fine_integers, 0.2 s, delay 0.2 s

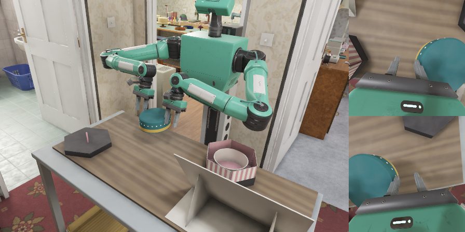R 485 -166 160, 26 -2 -97, -8 -100 0, 42. L 504 43 164, 26 -2 -97, -9 -100 -1, 42. Base. Camera 1329 638 753, -72 -50 -48, -59 81 4
48518,-16633,16040,31058,-1312,4051,4158,50355,4328,16375,31065,-1473,4146,4187,0,0,0

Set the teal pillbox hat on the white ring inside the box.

49748,-6193,17488,31107,-1315,4080,4195,51516,14671,17885,31053,-1519,4117,4224,0,-4,-2
